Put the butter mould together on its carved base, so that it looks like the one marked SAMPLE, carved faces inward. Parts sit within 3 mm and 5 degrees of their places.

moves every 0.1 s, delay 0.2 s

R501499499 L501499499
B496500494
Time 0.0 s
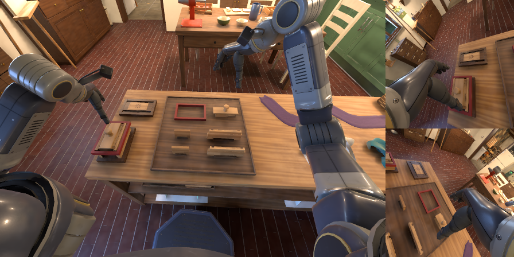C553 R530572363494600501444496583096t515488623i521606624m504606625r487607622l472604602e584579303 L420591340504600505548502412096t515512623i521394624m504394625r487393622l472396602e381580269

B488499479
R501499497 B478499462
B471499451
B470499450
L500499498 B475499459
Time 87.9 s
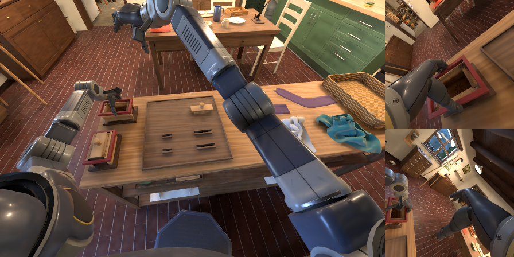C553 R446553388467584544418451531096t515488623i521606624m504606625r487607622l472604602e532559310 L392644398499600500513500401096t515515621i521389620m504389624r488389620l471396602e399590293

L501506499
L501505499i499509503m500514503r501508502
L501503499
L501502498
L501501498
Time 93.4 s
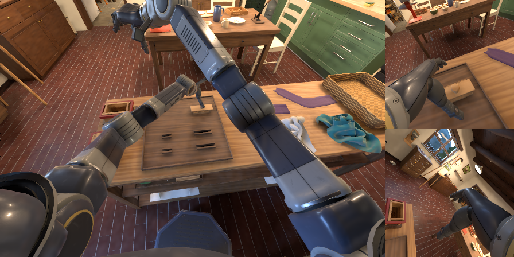C553 R446553388467584544418451531096t515488623i521606624m504606625r487607622l472604602e532559309 L512638408540591506515500401096t515526615i521380615m504379617r488379613l472384594e446589316

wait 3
L500499499
L499500499
hold
L500499498
hold
hold
L501502498t500497501i500504503m500505503r500504503l500504503
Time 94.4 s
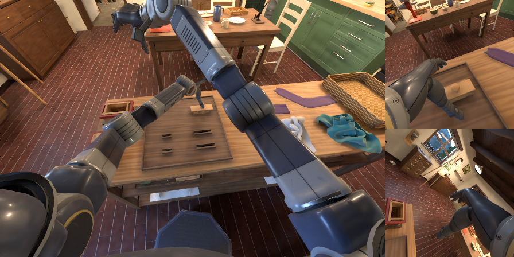C553 R446553388467584544418451531096t515488623i521606624m504606625r487607622l472604602e532559310 L511638408540591506515500401096t515526615i521380615m504379617r488379613l472384594e446590316

L501505498t500488507i500512508m500513508r500512508l500511509
L502506498i500512508r500512508l500511508
L502505499i500514507m500512505r500513505l500512507
L501505499t501493503i500515504m500512502r500513502l500509505
L501505498499500500500t500487503i500513502m500511501r500511501
L502505498t500488502i500510500m500513500r500513500
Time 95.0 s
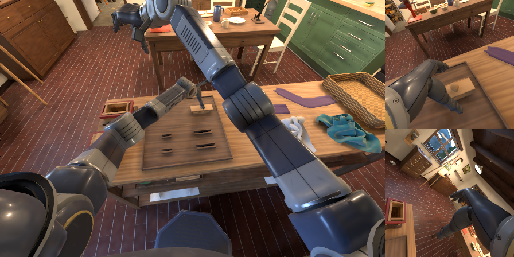C553 R446553388467584544418451531096t515488623i521606624m504606625r487607622l472604602e532559309 L512641408540591506515500401096t515515622i521395624m504394625r488394621l472399604e447591316

L502505499i500511500m500512500r500512500l501507503
L501506498t500491500i500511500m500512500r500512500l501510503
L501505498t500489500i500505500m500506500r500505500l501510502
L501505499t500489500i500504500m500505500r500505500l500507501
L502505499t500499500m500501500
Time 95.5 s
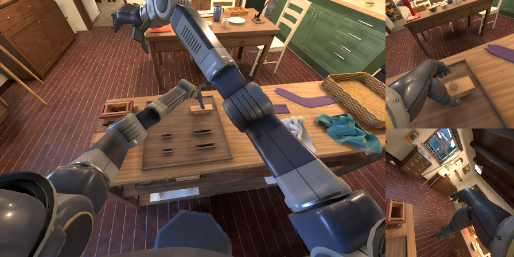C553 R446553388467584544418451531096t515488623i521606624m504606625r487607622l472604602e532559309 L512645408540591505515499401070t515499625i521415626m504413625r488414622l473411609e449591315

L502505498t500494500i500507500m500504500
L501504498t501500500i501500500m500501500
L501504499t501491500i500503500m500502500
L501504499t500498500i500499500
L501504498t500494500i500503500m500502500
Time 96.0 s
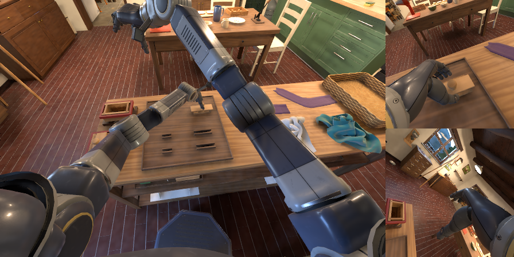C553 R446553388467584544418451531096t515488623i521606624m504606625r487607622l472604602e532559309 L513648408540591505515499401057t515490625i521419626m504417625r488417622l473416609e450592315

L501504498t499501500i500499500m500501500
L501503498
L501502498
hold
hold
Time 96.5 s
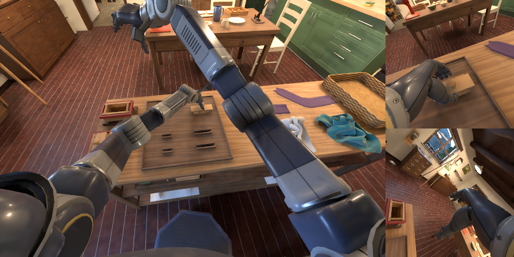C553 R446553388467584544418451531096t515488623i521606624m504606625r487607622l472604602e532559309 L513650408540591505515499401053t515487625i521419626m504419625r488417622l473416609e452592315

hold
Lt502485500i501506500m500505501
Lt501485500i502505501m499505501
Lt501485499i502509499m499509498
Lt502485499i501509499m500509498
Lt502486498i500509498m500509497
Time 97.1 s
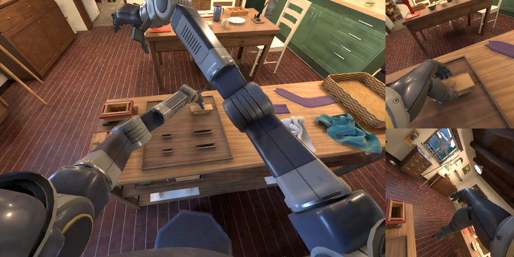C553 R446553388467584544418451531096t515488623i521606624m504606625r487607622l472604602e532559310 L513651408540591505515499401037t516475625i522423626m504423626r488417622l473416609e452592315

Lt502486498i499508499m500507499
Lt501483495i499508498m500508497
Lt500483495i499508498
Lt499483495
Lt499483495m501507498
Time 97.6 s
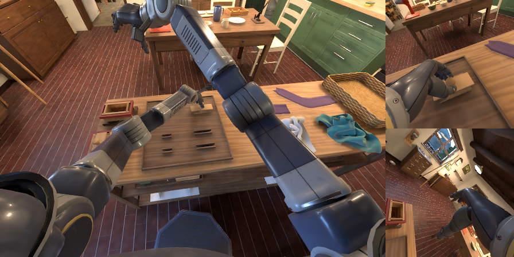C553 R446553388467584544418451531096t515488623i521606624m504606625r487607622l472604602e532559310 L513651408540591505515499401021t517466625i523430625m503430624r488417622l473416609e452592315

hold
L500500499
hold
hold
L500494498
L500488498
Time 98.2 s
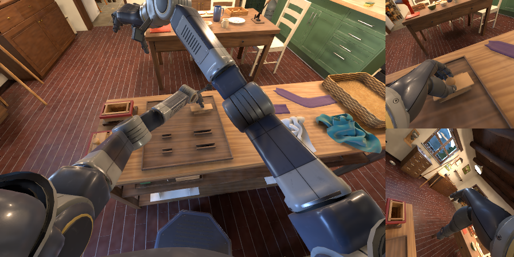C553 R446553388467584544418451531096t515488623i521606624m504606625r487607622l472604602e532559310 L513651408540591505515499401021t517466625i523430625m503430624r488417622l473416609e452592315

L501484499
L501483498
L500485498
L500489499
L501492499
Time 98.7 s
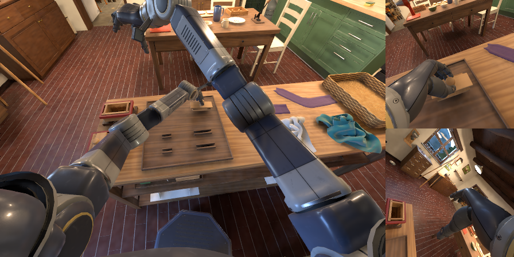C553 R446553388467584544418451531096t515488623i521606624m504606625r487607622l472604602e532559310 L513644408540591505515499401020t515465625i523430625m503430624r488417622l473416609e449591315

L501495498
L501497498
hold
hold
L499491498
L495484498e492494503
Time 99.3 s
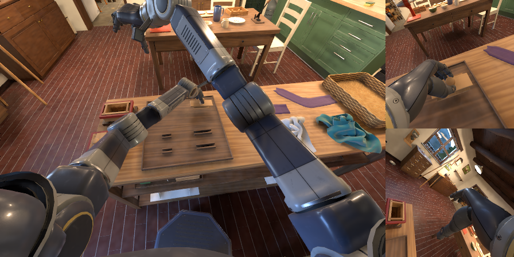C553 R446553388467584544418451531096t515488623i521606624m504606625r487607622l472604602e532559309 L513642408540591505515499401020t515465625i523430625m503430624r488417622l473416609e449590316

L485482497e483496501
L473485495e475501497
L461490495500500499500e469506493
L454494494499500499500e466508490
L451495494499500499500e467508488
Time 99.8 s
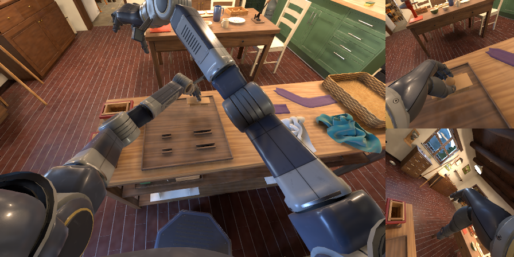C553 R446553388467584544418451531096t515488623i521606624m504606625r487607622l472604602e532559309 L505635407540591506515499401020t515465625i523430625m503430624r488417622l473416609e437591314

L450494494499500499500e469506487
L450494493499500499500e471505486
L450494493499500499500e473504486
L450494494499500499500e476502486
L450495494499500499500e478501486
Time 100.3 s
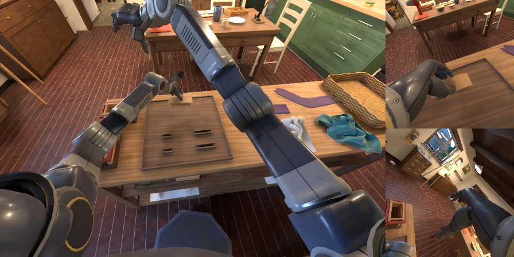C553 R446553388467584544418451531096t515488623i521606624m504606625r487607622l472604602e532559310 L475632404542590504515497401020t515465625i523430625m503430624r488417622l473416609e420595306

L450495494499500499500e480500487
L450494494499500499500e482499488
L450493494e483497489
L449494494499500499500e485496490
L449495493e487495492
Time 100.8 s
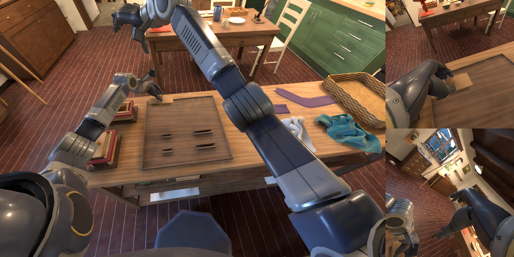C553 R446553388467584544418451531096t515488623i521606624m504606625r487607622l472604602e532559310 L450630402544590503515496401020t515465625i523430625m503430624r488417622l473416609e408595298

L450494494499500499500e489494494
L451494494e489492496
L450494494499500499500e491490498
L450493494e492488500
L451494493e493486503
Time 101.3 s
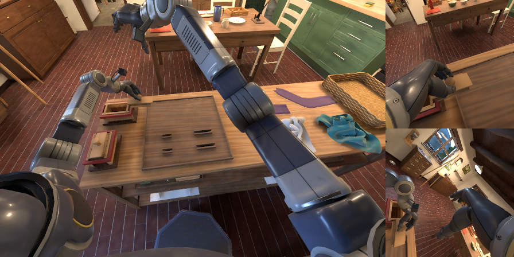C553 R446553388467584544418451531096t515488623i521606624m504606625r487607622l472604602e532559310 L422628399546589501515494401020t515465625i523430625m503430624r488417622l473416609e401592294

L453494493500499499500e493483505
L456495494
L465500496499500500500
L477505497499500500500
L488507497
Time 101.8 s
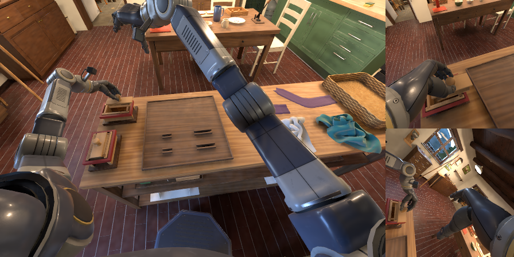C553 R446553388467584544418451531096t515488623i521606624m504606625r487607622l472604602e533559310 L395626396548588501516493402020t515465625i523430625m503430624r488417622l473416609e399583297

L495508497
L499506498
L501504498
L501502498
L501501498
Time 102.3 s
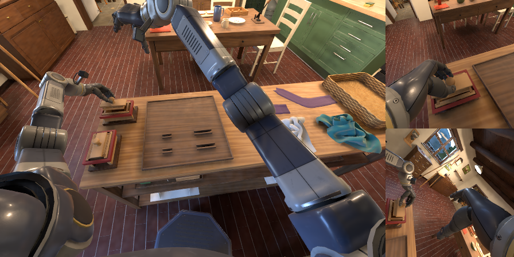C553 R446553388467584544418451531096t515488623i521606624m504606625r487607622l472604602e533559310 L390630396548588500516492402020t515465625i523430625m503430624r488417622l473416609e400582298

hold
hold
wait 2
L502498498
L503498497
hold
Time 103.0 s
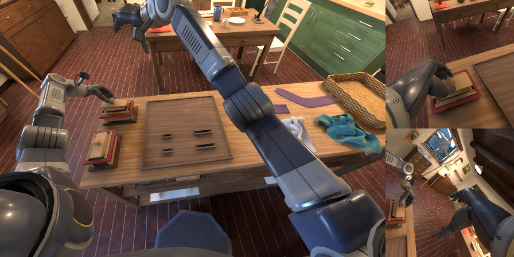C553 R446553388467584544418451531096t515488623i521606624m504606625r487607622l472604602e533559310 L390631396548588500516492402020t515465625i523430625m503430624r488417622l473416609e400582299

hold
hold
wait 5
L502499499500500499500
L502500499
L502501499499500499500
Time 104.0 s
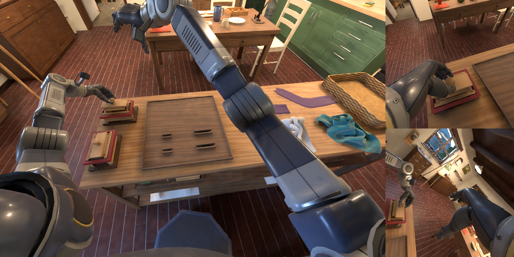C553 R446553388467584544418451531096t515488623i521606624m504606625r487607622l472604602e533559310 L390632396549587500516491402020t515465625i523430625m503430624r488417622l473416609e400583299

L502502499499499499500
L502501499
L501501498
L501500497
L501501497
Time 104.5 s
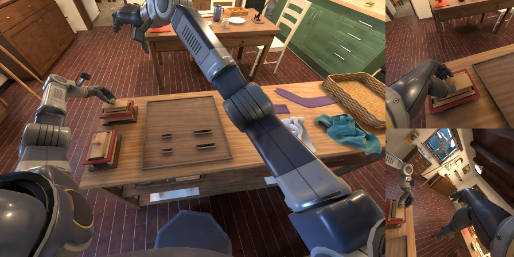C553 R446553388467584544418451531096t515488623i521606624m504606625r487607622l472604602e533559310 L390633396550587500516490402020t515465625i523430625m503430624r488417622l473416609e401582300

L501502498
L502503498
L502503498
L502504498
L502502498
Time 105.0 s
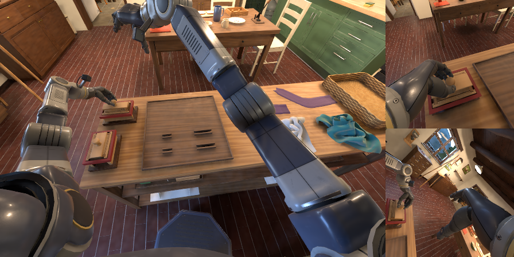C553 R446553388467584544418451531096t515488623i521606624m504606625r487607622l472604602e533559310 L390636396550587500517490402020t515465625i523430625m503430624r488417622l473416609e402582301

L502501498
L502500498
L502500497
hold
L501499497
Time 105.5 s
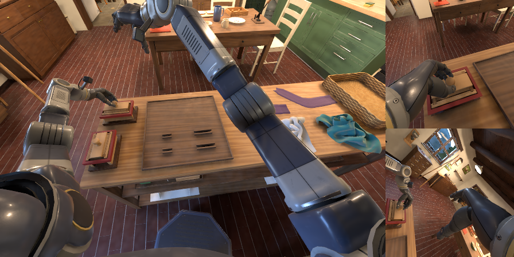C553 R446553388467584544418451531096t515488623i521606624m504606625r487607622l472604602e533559310 L390637396550587500516490402020t515465625i523430625m503430624r488417622l473416609e403582301

hold
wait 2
Lt501492498i500504499m500504499
Lt500499500i500501500m500501500
Lt500501500i500498500m500498500r500498500l500498500
Lt500502500i500497500m500497500r500497500l501499500
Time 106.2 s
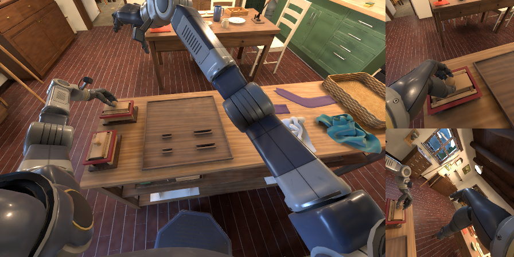C553 R446553388467584544418451531096t515488623i521606624m504606625r487607622l472604602e533559310 L390638396550587500517490402023t515467625i523429625m503429625r488417622l472415609e403582301

Lt500503500i500496500m500496500r500495500l500496500
Lt500512499i500492500m500492500r500492500l500496499
L502492498t500520499i499486500m501486500r500487500l500491497
L502484497i498490500m501490500r500492500l500492497
L502475495i498497501m501497501r500498500l499493497
L503469493i499503501m500503501r500504500l499498499
